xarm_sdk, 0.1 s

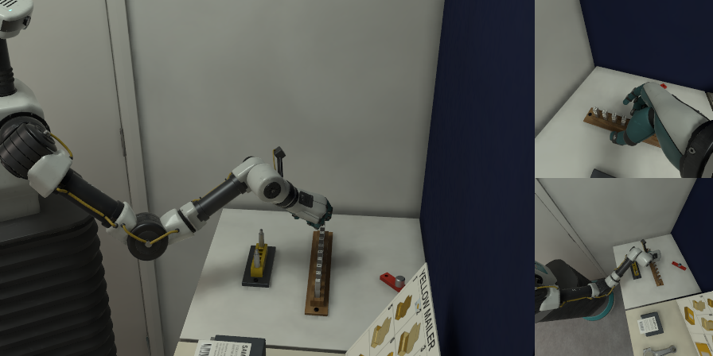R 664 -320 140, 29 45 -85, 84 -55 -1, 42, tips 15 7 125, 15 84 125, 6 43 74, -10 40 66, -21 39 60. Base. Camera -86 -1623 1081, 38 79 -48, 90 -44 -1
arm.set_servo_cartesian([663.5, -320.2, 139.8, -179.6, -32.2, 56.4])
arm.set_gripper_position(371)
arm.move_thumb(15.2, 7.1, 124.6)
arm.move_index(15.5, 84.4, 125.5)
arm.move_middle(6.3, 43.5, 74.2)
arm.move_ring(-10.2, 40.1, 66.0)
arm.move_little(-21.0, 39.2, 60.1)
base.move(0.0, 0.0, 0.0)

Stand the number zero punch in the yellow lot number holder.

arm.set_servo_cartesian([692.9, -314.4, 107.5, -179.8, -25.0, 55.6])
arm.set_gripper_position(243)
arm.move_thumb(15.2, 17.5, 124.6)
arm.move_index(15.5, 72.5, 125.5)
arm.move_middle(6.3, 43.5, 74.1)
arm.move_ring(-10.3, 40.1, 65.8)
arm.move_little(-20.6, 39.3, 60.2)
